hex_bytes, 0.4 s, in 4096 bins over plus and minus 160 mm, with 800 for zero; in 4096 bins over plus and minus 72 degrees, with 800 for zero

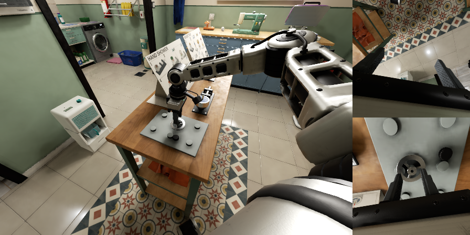R 7 396 423, 0 100 0, -33 0 -94, 40. L -388 175 36, 0 100 0, -89 0 -45, 110. Base. Head -27 43. Camera 452, 0 68 73, 100 0 0

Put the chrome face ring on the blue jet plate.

7F881B80B86C808800A32800800800800800800000800800800800800
